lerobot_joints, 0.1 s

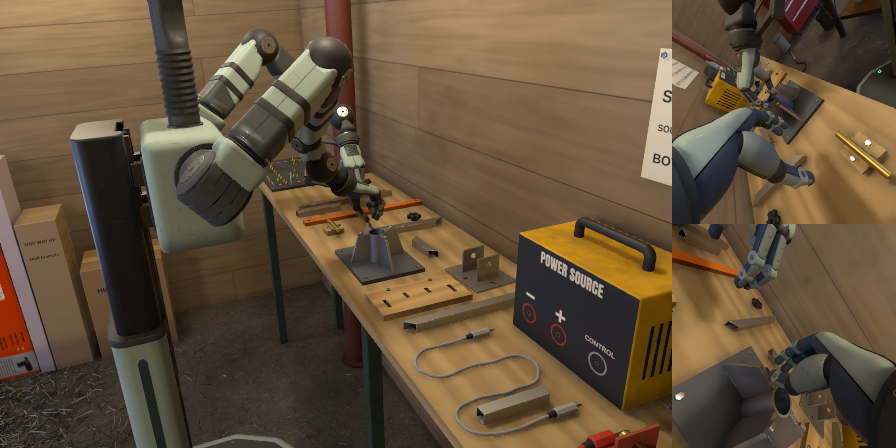R joints 131 -7 55 121 54 27 21, 447 37 103, 18 2 -98, 96 23 18, 9, tips 14 34 103, 18 57 106, 2 54 105, -8 34 56. L joints 138 17 -9 99 -40 -44 -85, 464 199 126, 0 0 -100, 7 100 0, 66, tips 13 0 105, 20 -79 105, 5 -79 106, -8 -34 55. Torso joints 728. Base. Camera -7 -1084 572, 29 88 -37, 94 -33 -6
{"right_j1.pos": 130.8, "right_j2.pos": -7.4, "right_j3.pos": 55.1, "right_j4.pos": 121.1, "right_j5.pos": 54.4, "right_j6.pos": 27.3, "right_j7.pos": 21.5, "right_grip.pos": 11, "right_thumb_x.pos": 14.3, "right_thumb_y.pos": 34.3, "right_thumb_z.pos": 102.8, "right_index_x.pos": 17.8, "right_index_y.pos": 57.1, "right_index_z.pos": 106.0, "right_middle_x.pos": 2.5, "right_middle_y.pos": 54.0, "right_middle_z.pos": 104.5, "right_ring_x.pos": -8.3, "right_ring_y.pos": 33.5, "right_ring_z.pos": 55.7, "left_j1.pos": 138.4, "left_j2.pos": 16.7, "left_j3.pos": -8.6, "left_j4.pos": 99.3, "left_j5.pos": -40.1, "left_j6.pos": -43.6, "left_j7.pos": -84.5, "left_grip.pos": 82, "left_thumb_x.pos": 12.6, "left_thumb_y.pos": -0.1, "left_thumb_z.pos": 104.9, "left_index_x.pos": 20.5, "left_index_y.pos": -79.0, "left_index_z.pos": 105.4, "left_middle_x.pos": 5.5, "left_middle_y.pos": -78.7, "left_middle_z.pos": 105.6, "left_ring_x.pos": -8.4, "left_ring_y.pos": -33.7, "left_ring_z.pos": 55.3, "t1.pos": 727.6, "forward.pos": 0.0, "left.pos": 0.0, "turn_left.pos": 0.0}

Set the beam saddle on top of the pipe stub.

{"right_j1.pos": 133.0, "right_j2.pos": 0.7, "right_j3.pos": 52.0, "right_j4.pos": 122.2, "right_j5.pos": 44.9, "right_j6.pos": 26.5, "right_j7.pos": 5.4, "right_grip.pos": 44, "right_thumb_x.pos": 13.2, "right_thumb_y.pos": 16.2, "right_thumb_z.pos": 104.4, "right_index_x.pos": 19.4, "right_index_y.pos": 66.7, "right_index_z.pos": 105.4, "right_middle_x.pos": 4.1, "right_middle_y.pos": 66.7, "right_middle_z.pos": 105.1, "right_ring_x.pos": -8.3, "right_ring_y.pos": 33.4, "right_ring_z.pos": 55.7, "left_j1.pos": 138.2, "left_j2.pos": 16.7, "left_j3.pos": -8.4, "left_j4.pos": 99.0, "left_j5.pos": -40.1, "left_j6.pos": -43.7, "left_j7.pos": -84.3, "left_grip.pos": 82, "left_thumb_x.pos": 12.8, "left_thumb_y.pos": 0.4, "left_thumb_z.pos": 104.9, "left_index_x.pos": 20.4, "left_index_y.pos": -79.3, "left_index_z.pos": 105.4, "left_middle_x.pos": 5.4, "left_middle_y.pos": -78.5, "left_middle_z.pos": 105.5, "left_ring_x.pos": -8.4, "left_ring_y.pos": -33.4, "left_ring_z.pos": 54.8, "t1.pos": 727.3, "forward.pos": -0.1, "left.pos": -0.2, "turn_left.pos": 0.0}
